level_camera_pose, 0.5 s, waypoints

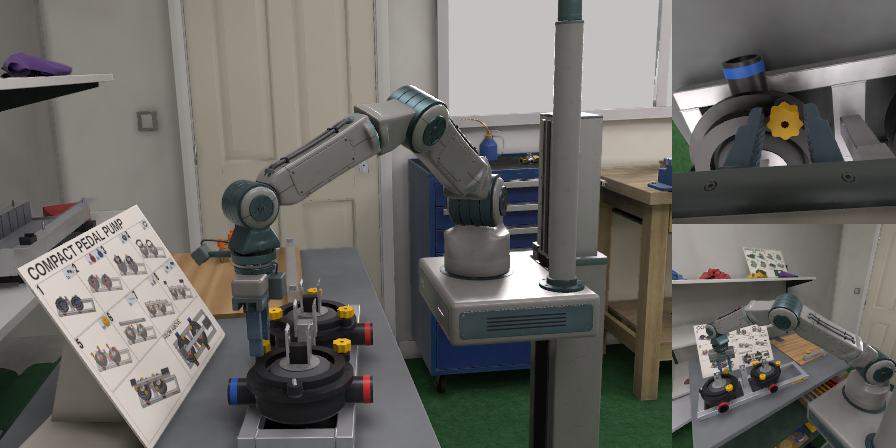R -139 424 1040, 0 100 -1, 14 1 99, 33. Base. Camera 1399, -1 22 98, 100 4 0
R465606510500600499514501599033 B500500500

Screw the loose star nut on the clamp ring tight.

R465606510500600500416500554033
